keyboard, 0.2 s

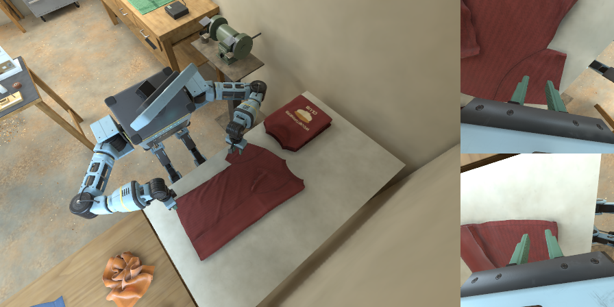R -376 1130 328, 5 100 -7, -63 8 78, 32. L -41 1142 639, 2 100 -2, -84 3 54, 34. Base. Camera 1215, -6 88 48, 100 7 0

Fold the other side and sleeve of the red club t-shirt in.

R> a4 f11 w14 i1 j1 L> a12 f7 w20 q3 l1 x3
